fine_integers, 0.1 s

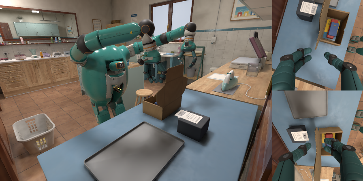R 610 -96 254, 10 22 -97, -99 -1 -10, 34, tips 0 -26 146, 12 25 147, -12 25 147. L 586 239 273, 16 -28 -95, -96 -28 -7, 33, tips 0 26 146, 12 -24 147, -12 -24 147. Base. Camera 1014 -604 447, -69 63 -36, 68 73 -2
61033,-9633,25361,-20768,20369,1306,3393,0,-2609,14572,1151,2501,14679,-1151,2485,14663,58562,23926,27323,23741,-17947,4497,3344,0,2647,14572,1151,-2407,14671,-1151,-2407,14671,0,0,0

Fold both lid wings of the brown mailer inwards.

61891,-9648,24311,-20863,20033,1375,3455,0,-2639,14579,1151,2537,14687,-1152,2495,14652,59206,23663,25355,22384,-19348,4834,3381,0,2666,14511,1152,-2504,14696,-1152,-2504,14696,-2,0,0
